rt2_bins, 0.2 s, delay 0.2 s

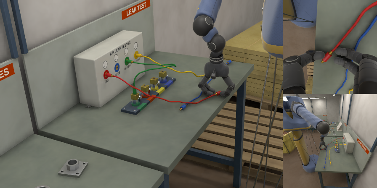R 367 -325 3, -1 -12 -99, 99 -10 0, 27, tips 0 -26 158, 15 24 159, -15 22 160. Base. Camera 141 1365 852, 30 -85 -44, -95 -30 -7

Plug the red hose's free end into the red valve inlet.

0 128 128 128 128 128 128 229 128 129 128 128 127 128 128 126 128 128 128 128
